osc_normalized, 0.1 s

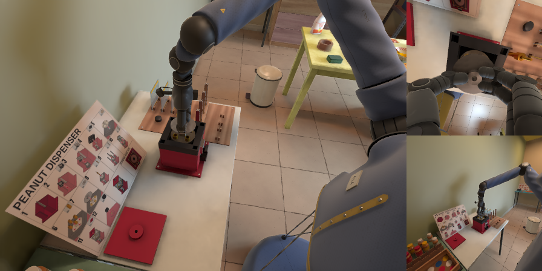R 718 -58 192, 1 0 -100, 44 -90 0, 18, tips 0 -23 158, 15 17 160, -15 18 160. Base. Camera 402 451 788, 28 -61 -74, -89 -46 5

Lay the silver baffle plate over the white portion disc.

[0.000, -0.003, -0.015, -0.008, -0.004, 0.000, 0.96, 0.000, 0.000, 0.000, 0.000, 0.000, 0.000, 0.000, 0.000, 0.000, 0.000, 0.000, 0.000]
